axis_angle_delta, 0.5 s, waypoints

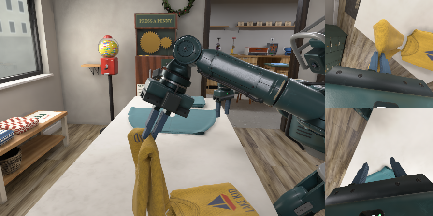R 356 -288 944, 1 0 -100, 71 71 0, 62. L 626 369 1082, 41 14 -90, -86 -29 -43, 8. Base. Camera 549 890 1296, 9 -96 -27, -100 -9 0

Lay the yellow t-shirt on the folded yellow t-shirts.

right position: 0.0 0.0 0.0
left position: -1.0 -0.3 -2.4; rotation: 0.54 -0.83 -0.13 0.5; gripper: 0.8
base: 0.0 0.0 0.0
